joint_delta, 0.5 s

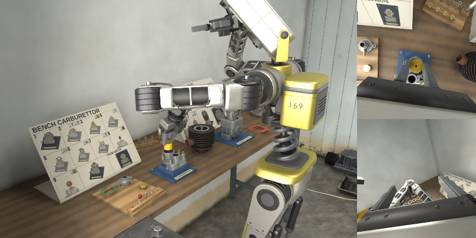R joints 83 10 -30 127 -112 72 44, 294 82 1421, 27 96 -7, 95 -27 -15, 110. L joints 91 49 -109 124 -123 66 74, 428 156 959, 39 -7 -92, -17 -99 0, 33. Torso joints 478. Base. Camera -371 1106 1482, 58 -75 -33, -79 -61 -2

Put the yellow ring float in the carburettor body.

L487499496497481493505498 B500500500
